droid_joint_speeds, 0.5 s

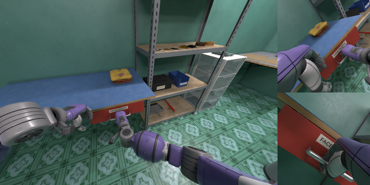R joints 65 16 -60 79 -44 -48 86, 652 -19 676, 64 3 -77, 77 3 64, 0, tips 13 47 121, 20 52 124, 2 49 123, -12 50 119. L joints 96 55 -65 129 43 -71 52, 517 120 853, 14 -5 -99, -93 33 -14, 37, tips 15 -21 124, 21 -73 125, 4 -73 125, -13 -74 122. Torso joints 304. Base. Head -17 36. Camera 202 -26 1201, 78 -24 -58, -30 -95 0

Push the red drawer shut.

[0.01, -0.01, 0.00, -0.02, 0.00, 0.01, 0.01, 1.00, -0.006, -0.028, 0.020, 0.003, 0.019, 0.010, 0.000, 0.009, 0.005, 0.000, 0.003, 0.002, 0.00, 0.00, 0.00, 0.00, 0.00, 0.00, 0.00, 0.61, 0.000, 0.000, 0.000, 0.000, 0.000, 0.000, 0.000, 0.000, 0.000, 0.000, 0.000, 0.000, 0.000, 0.000, 0.000, 0.000, 0.00, 0.00]
